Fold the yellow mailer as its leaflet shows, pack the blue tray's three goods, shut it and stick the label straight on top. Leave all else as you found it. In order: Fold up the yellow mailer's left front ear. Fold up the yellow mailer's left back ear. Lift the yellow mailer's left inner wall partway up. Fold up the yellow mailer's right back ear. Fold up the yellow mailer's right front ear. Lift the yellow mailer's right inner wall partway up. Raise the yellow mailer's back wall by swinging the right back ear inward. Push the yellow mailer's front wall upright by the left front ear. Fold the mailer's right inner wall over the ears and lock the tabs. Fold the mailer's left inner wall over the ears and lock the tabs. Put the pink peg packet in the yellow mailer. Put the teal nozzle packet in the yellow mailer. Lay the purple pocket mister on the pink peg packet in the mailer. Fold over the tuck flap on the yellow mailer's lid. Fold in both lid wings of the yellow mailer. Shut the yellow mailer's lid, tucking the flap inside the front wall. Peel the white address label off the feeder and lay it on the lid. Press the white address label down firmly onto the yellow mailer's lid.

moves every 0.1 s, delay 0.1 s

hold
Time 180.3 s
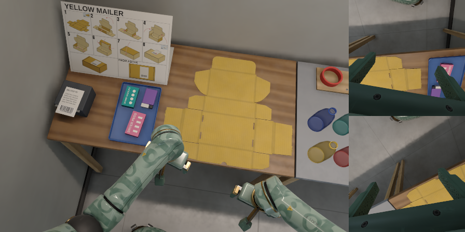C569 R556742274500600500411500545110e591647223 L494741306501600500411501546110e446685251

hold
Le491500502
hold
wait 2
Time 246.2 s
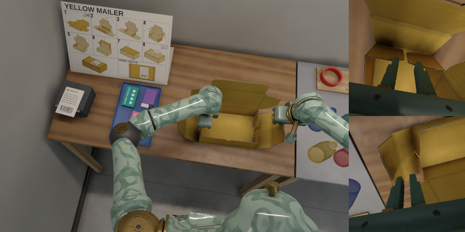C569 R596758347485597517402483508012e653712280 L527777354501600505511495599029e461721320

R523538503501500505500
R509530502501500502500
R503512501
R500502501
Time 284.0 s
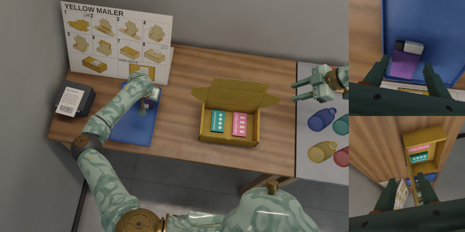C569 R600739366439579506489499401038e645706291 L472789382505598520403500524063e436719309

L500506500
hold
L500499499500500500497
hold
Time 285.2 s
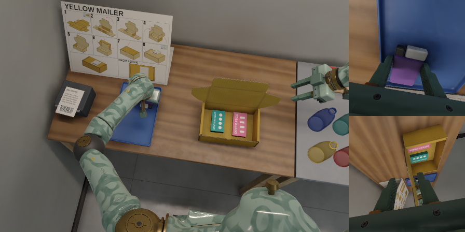C569 R600739366439579506489499401038e645706291 L472791382505598520403500524049e436719309

hold
hold
L500472500
L501445499e486474501
L505435496e485469501
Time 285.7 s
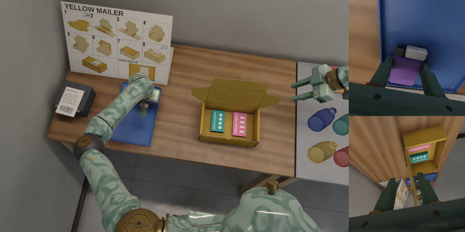C569 R599739366439579506489499401038e645706291 L472784382505598520403500524049e433714309

L512446490500499500500
L523462481500498500500
L534476473500496500500
L545488464500496500500
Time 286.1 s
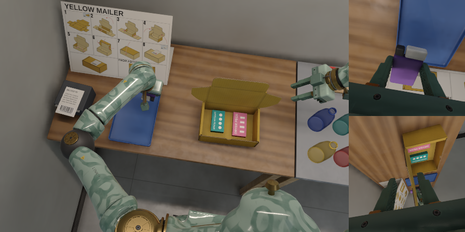C569 R600739366439579506489499401038e645706291 L479765377505598521403500522049e430707310

R500499499 L551496459499495500500
L555500459499495500500
L557501463500496500500
L560501471500497499500
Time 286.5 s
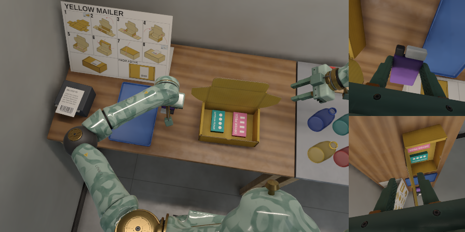C569 R599739366439579506489499401038e645706291 L500763360503598521401499515049e437708314

L563502480500498499500
L566502488
L567502494500499500500
L568501497
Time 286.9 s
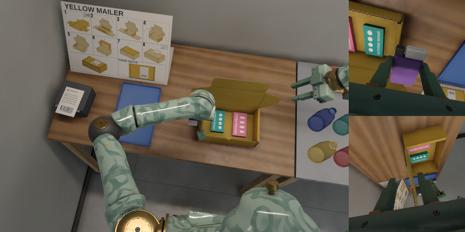C569 R599739366439579506489499401038e645706291 L526764353502598521401500513049e458709323

L568502497
L566504498500499499500
L560507498
L545517501
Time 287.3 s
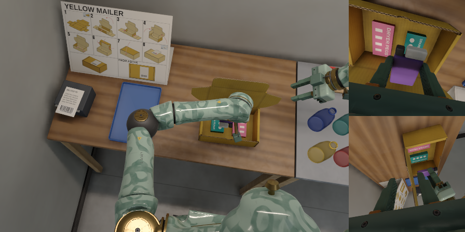C569 R600739366439579506489499401038e645706291 L553766352502598520401499511049e485710325

L529528504
L514538506
L504540506
L499536505
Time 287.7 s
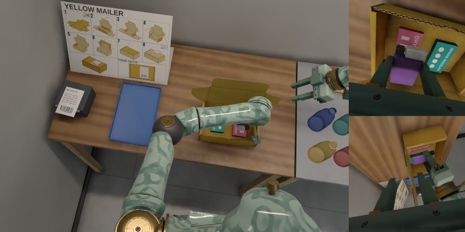C569 R600739366439579506489499401038e645706291 L565778353502598520401500511049e495717321

L498527504
L499515502
hold
hold
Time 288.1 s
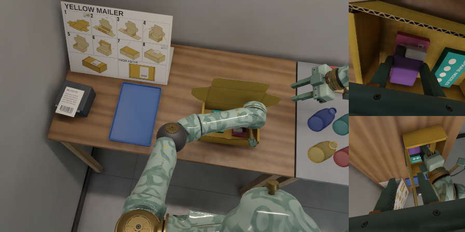C569 R600739366439579506489499401038e645706291 L565787354502598520401500511049e496721319

L499500500
L499500500500500500512
hold
hold
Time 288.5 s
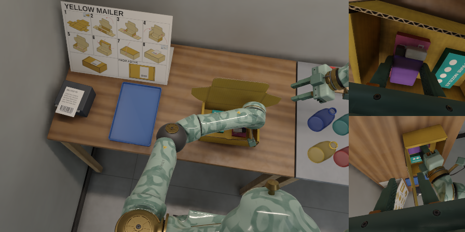C569 R600739366439579506489499401038e645706291 L564788354502598521401500511061e496721319

L500499499
L500495498
L499474495
L497452492500501500500
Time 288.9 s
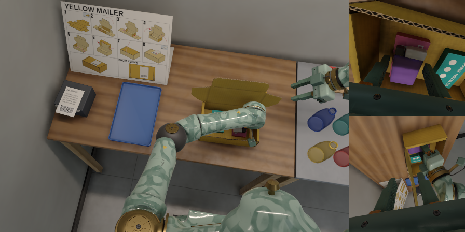C569 R600739366439579506489499401038e645706291 L564786354502598520401500511061e495719320

L488446491501505498497
L476453493502510497500
L460465496502517495494
L449474499502523493491
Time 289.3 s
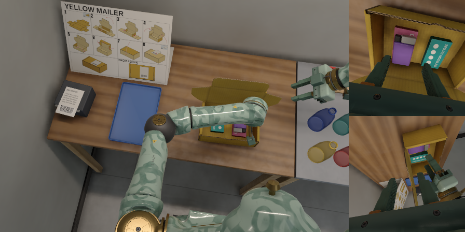C569 R600739366439579506489499401038e645706291 L558766351508597523402503521054e478712325

L442480499503526491500
L440481499503527491495
L440481499504527491500
L442481500504527491496
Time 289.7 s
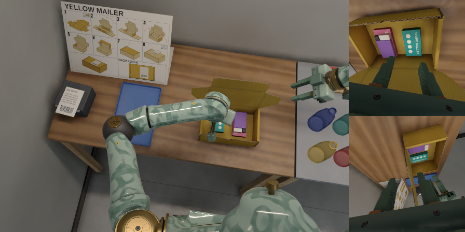C569 R599739366439579506489499401038e645706291 L534757351528594520418513555044e446712318

L451479504505528491500
L463476510506528490500
L481472518507528489500
L497469525509529488500
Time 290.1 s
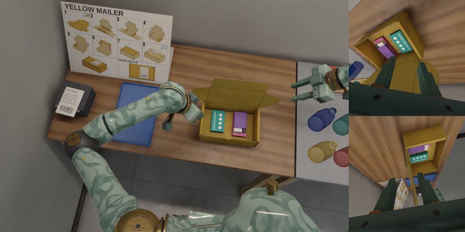C569 R599738365439579506489499401038e645706291 L516748354548587513448517584040e429710308

L511465531511529486500
L519463534511529486500
L523462536512530486500
L522465533511528487500
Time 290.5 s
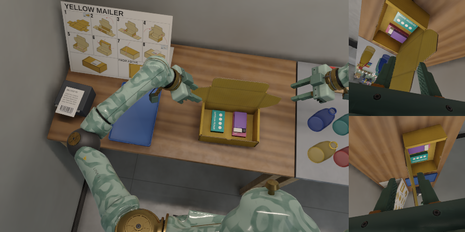C569 R599739366439579506489499401038e645706291 L521733367567574500490510599040e441710316

L514478520508517491500
L505491507
L499499500501501500500
L499500499500500500500
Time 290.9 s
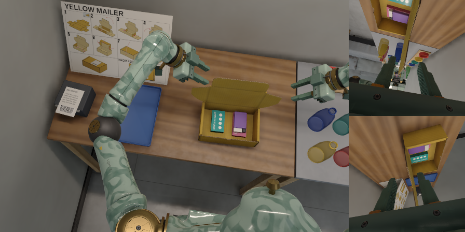C569 R600739366439579506489499401038e645706291 L526725375574567491511500599040e448708320

hold
R499501500 L502501499
R493509499 L507505498
R486517499 L514511498500500500496
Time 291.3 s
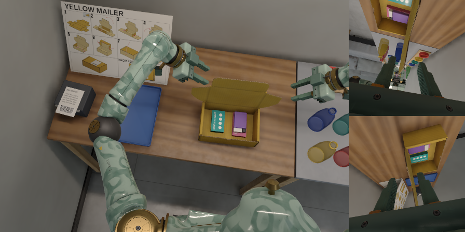C569 R599739366439579506489499401038e644707291 L526726374574567491511501599040e449709320

R483522499 L518514498
R483523499500501499496 L518515498
R482522499 L518515497
R483521499 L516513497
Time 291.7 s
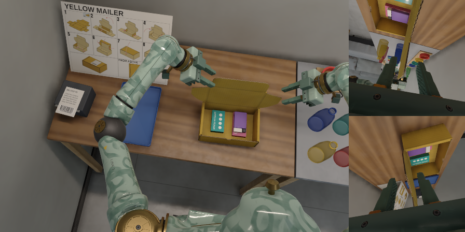C569 R592748366439579507488499401034e642712291 L534732374574567491511501599036e453713321

R490513499 L511508498
L504503499500500500497
R500499499
R500499499500500500494 L499499499500500500494
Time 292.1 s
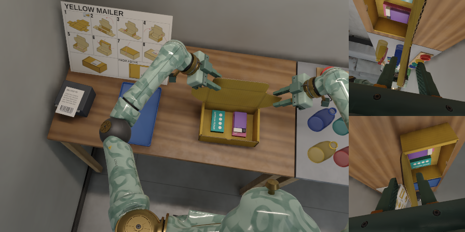C569 R589753366439579507488499401034e640714291 L537735373574567491511501599033e455714321

hold
R500499500500500500472 L500499500500500500472
hold
hold
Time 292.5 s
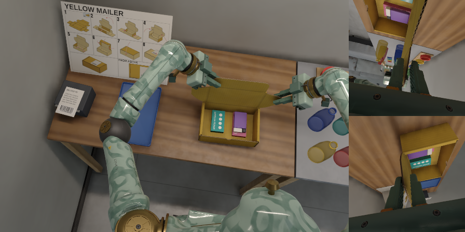C569 R589753366439579507488499401002e640714292 L537735373574567491512501599002e455714321

hold
hold
hold
L500500498512499499500
L500501496524499498500
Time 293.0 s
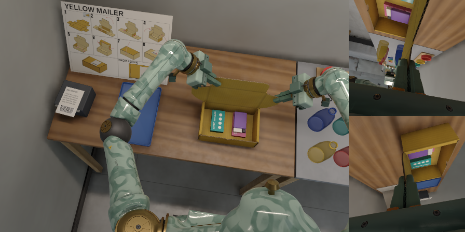C569 R589753366439579507487499401002e640714291 L537735373574567491513500599002e454715320

L499502493536499496500
L499503492543499496500
L499505492547499495500
L500506492548499495500
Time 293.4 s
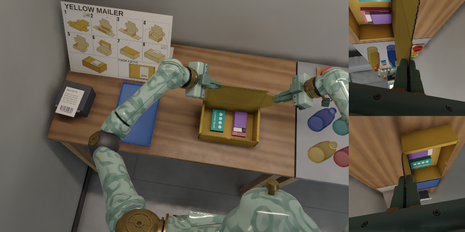C569 R589753366440579508488500401002e641714291 L537736370578558525510449586002e441727308

L500507493549500495500
L501508494549500495500
L501509496548500495500
L502509497547500495500
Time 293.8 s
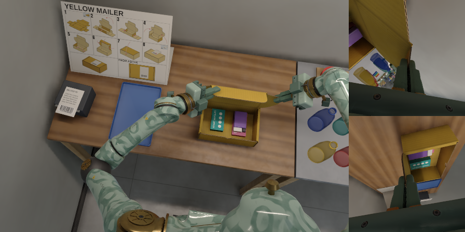C569 R589753366441580507488500401002e641714292 L536739368581523554504406534002e437742291

L502509499544500496500
L501508500539500497500
R497499499 L501505500524500499500
L501502499509500500500
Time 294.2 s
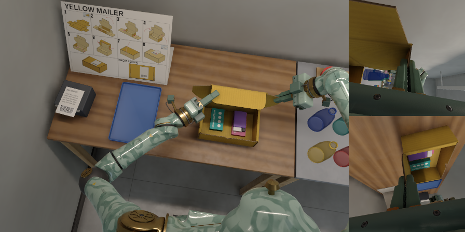C569 R589753366441580507488500401002e641714292 L536742368581484556497403477002e436742291

hold
hold
L502498501487500501500
L502495501473500503500
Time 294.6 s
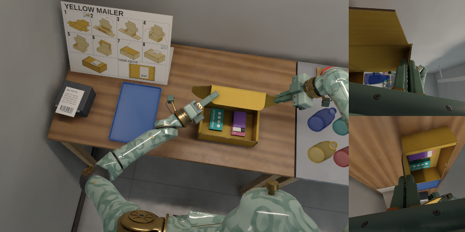C569 R589753366440580507488500401002e641714291 L536742367581483556497403475002e436742290

L502492500464500504500e510514490
L501491500461499504520e516512499
L501492502458499503500
L499491503458499503526
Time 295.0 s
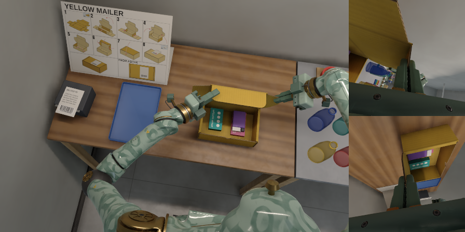C569 R589753365439579507488500401002e640714291 L536739367581519555504404527016e439744291

L483484498461499504500
L465478492465499505504
L461486496467498507500
L466500507467497509504
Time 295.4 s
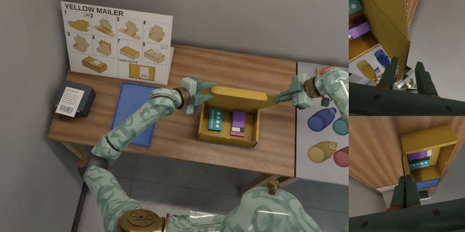C569 R589753366439579507488499401002e640714292 L528733366578550538509432573032e433727302

L471509515466497510500
L472511517466497511503
L473511517466497511500
L474510515468498511500
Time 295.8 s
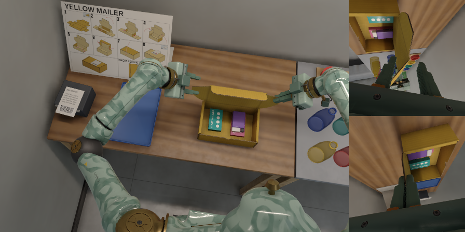C569 R589753366439579507488499401002e640714291 L516736373568573510512475596039e438714313

L483506510479499507500
L492502504492499503500
hold
hold
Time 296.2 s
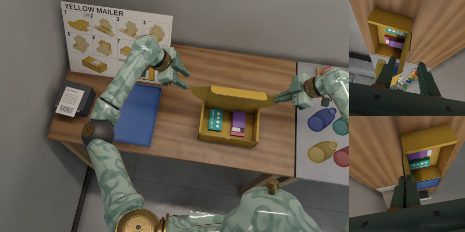C569 R589753366439579507488499401002e640714292 L510738376561579492511501599039e443709317

L500500499
hold
L505505499
L515518499500501500500
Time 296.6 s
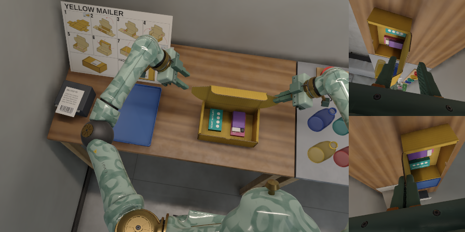C569 R589753366439579507488499401002e640714291 L510739376561579493511501599039e444710317

L524528499500502500496
L527532499500502500500
L522526499
L512514499
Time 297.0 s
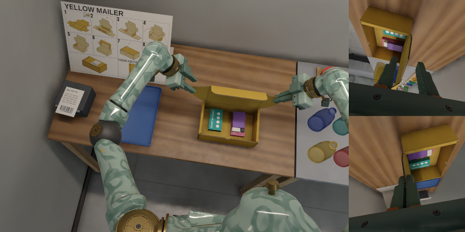C569 R589753366439579507488499401002e640714292 L519750376561579491513501599035e451716318

hold
hold
L499499500500500500493
hold
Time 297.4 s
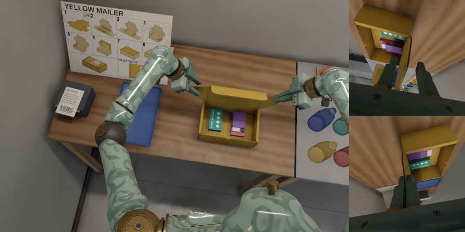C569 R589753366439579507488499401002e640714291 L521752376561579491513501599034e452716319

hold
L500499499
L500499499500500500472
hold
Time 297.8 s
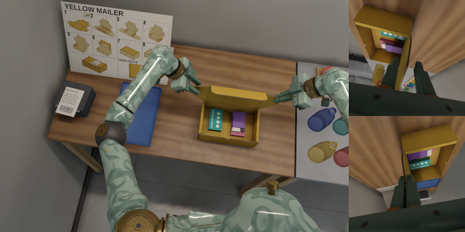C569 R589753366439579507488499401002e640714291 L521752376561579491513501599002e452716319

hold
hold
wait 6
R498500494501517500500 L499499494502485500500
R497501488503533499500 L499500488503469500500
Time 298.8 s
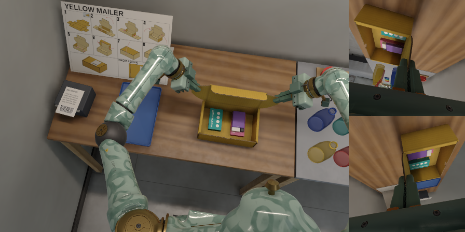C569 R589753366440579512480500402002e643714289 L521752376561579496506501600002e449717317

R494501482504540500500 L501500481504462500500
R493502483503539501500 L503500482504462499500
R491502486503538501500 L505501485503462498500
R490503487503537501500 L507501486503462497500e494511490
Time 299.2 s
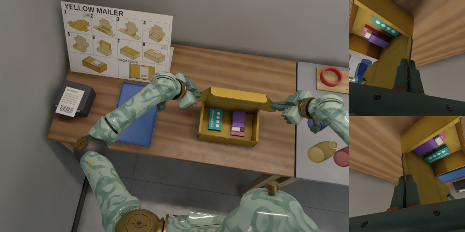C569 R586753359457577547430505429002e654717276 L522752369554577533453496588002e435720308

R488503488503537502500 L509501486503463497500e507517496
R487503490503537502500e481521508 L511501488503463497500
R486503493503537503500 L512501491503463496500
R486504495503537503500 L513501492503463495500
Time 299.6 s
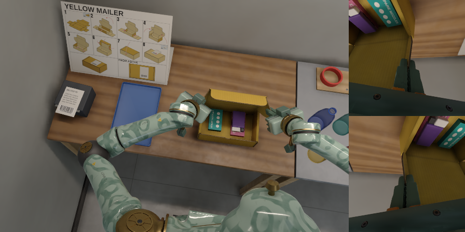C569 R581754355487573567403504476002e648724278 L525753364531573560413496550002e441728307

R485504497503537504500 L514501493503463495500
R486504498505534504500 L514502494505466494500
R490508494513521501500 L509506491513479494500
R494513487521508498500e495519487 L503511485521493496500e498517484
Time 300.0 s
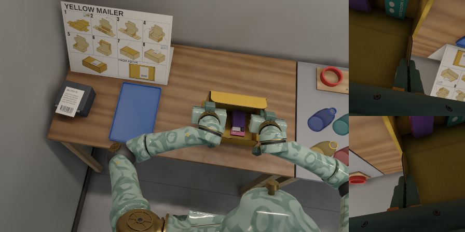C569 R576755353516565574403498523002e632736283 L529755361505565576400502505002e458740307

R496517483526500496500e508515481 L500514481527500497500e483511483
R497520483527499495500e506514481 L499517482528501497500
R497522485527499495500e501515483 L500519485528501498500
R497520488524499495500e497513487 L500518488525501498500
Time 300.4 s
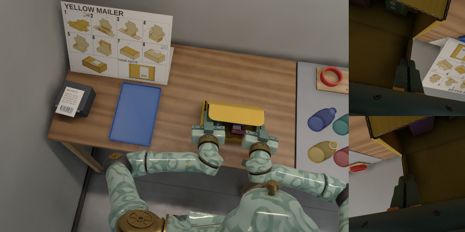C569 R575762347520531593403494522002e634742276 L529761354507531595400506505002e453744300

R498513492515499496500 L501512491516502499500
hold
hold
hold
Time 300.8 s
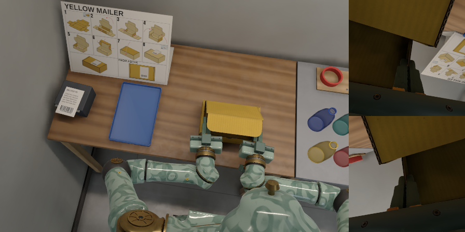C569 R575765345520517596403493521002e633744274 L528764352508518598400507507002e452746297

L501500500501503503526
L499499497501504505500
R498502500 L492493484502503507500
L482486473503499508500
L467477487506495512500e480496491
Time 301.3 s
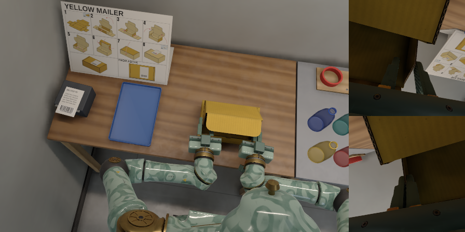C569 R574765345519518596402494521002e633744274 L526762348510516598401500510028e448746295

L458471510509492517500e477485502
L468468523508493521500e485480511
L489467522504497522505e498483517
L518466518498501521500e517488524
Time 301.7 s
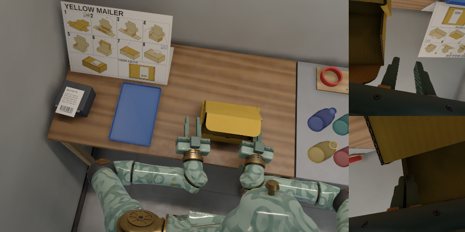C569 R574765345520518596402495521002e633744274 L513751351500508600403476502028e442739299

L539468515493504521505e534492529
L551470512490507521500e543491530
L552474510488510521503e544488528
L547481505485513519500e535484524
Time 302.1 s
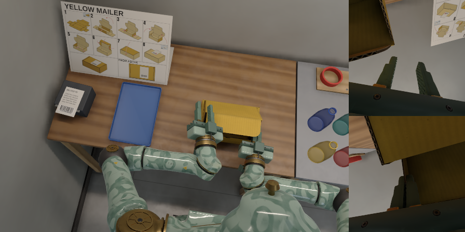C569 R574765345519518597402495521002e633744274 L529738357504518598415448512040e458735310

L540489501483516517500e525481521
L532499496480519515500e512478518
L526507492477521513504e503476515
L523510489475523512500
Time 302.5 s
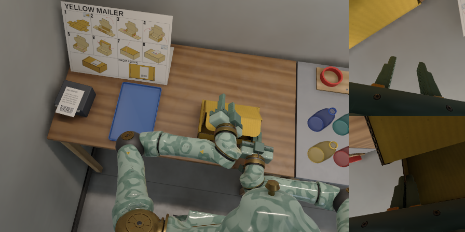C569 R574765345519517597402495521002e633744274 L545735356519544588437437545044e465726318

L521511488474523512500
L520511487474523513500
L519511486474523512504
L519510486475523512500
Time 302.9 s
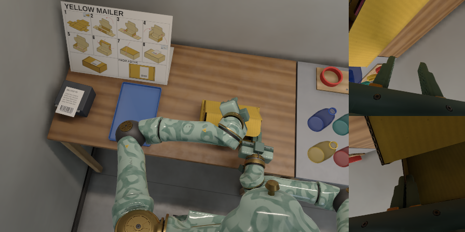C569 R574765345519517597402495521002e633744274 L554739351532576557469451582048e468717322

L518509486475523512500
L518508484474523513500
L515507485476521512500
L510503490485514507500
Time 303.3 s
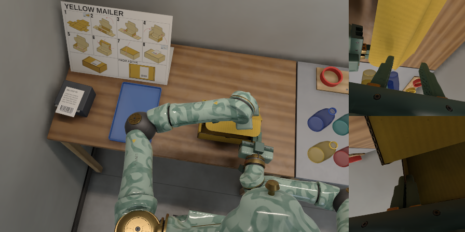C569 R574765345519517597402495521002e633744274 L561743345528595516505482598048e479709325

L503501495494505502503
hold
hold
hold
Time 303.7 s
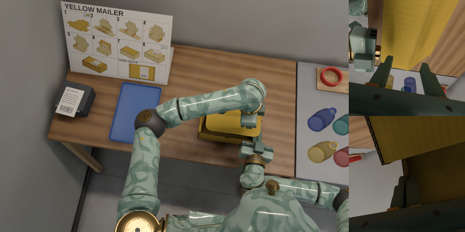C569 R574765345519517597402495521002e633744274 L563743343525597505514492599051e481709326

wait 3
L500500501
L500501501
hold
L500500499
